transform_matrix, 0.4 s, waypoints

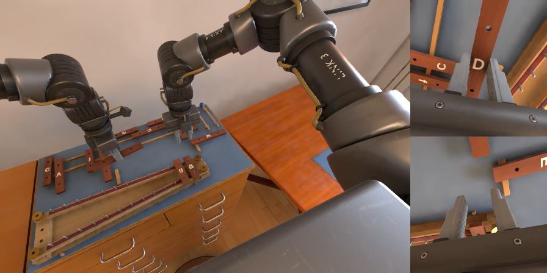R 534 -121 1030, -1 1 -100, 4 -100 -1, 33. L 543 107 1039, 1 -1 -100, -98 -21 0, 23. Base. Camera 121 -31 1522, 60 -25 -76, -39 -92 0
right matrix: 0.999 0.039 -0.006 0.534 0.039 -0.999 0.005 -0.121 -0.006 -0.006 -1.000 1.030; gripper: 0.033
left matrix: 0.211 -0.978 0.006 0.543 -0.978 -0.211 -0.007 0.107 0.008 -0.004 -1.000 1.039; gripper: 0.023
base: 0.000 0.000 0.000

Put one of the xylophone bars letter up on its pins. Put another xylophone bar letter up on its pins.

right matrix: 1.000 0.010 0.000 0.636 0.010 -1.000 0.002 -0.133 0.000 -0.002 -1.000 1.023
left matrix: 0.876 -0.483 -0.001 0.459 -0.483 -0.876 -0.004 0.200 0.001 0.004 -1.000 1.038; gripper: 0.000
